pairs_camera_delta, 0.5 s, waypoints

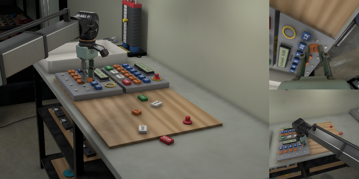R -188 -50 1571, -3 93 37, -60 28 -75, 26. Base. Camera 618, 3 -93 -36

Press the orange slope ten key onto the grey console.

position x=-19 y=-1 z=+25 rotation rx=-0.9 ry=+25.9 rz=+10.0 grip=-26 | base forward=+0 left=+0 turn_left=+0.0
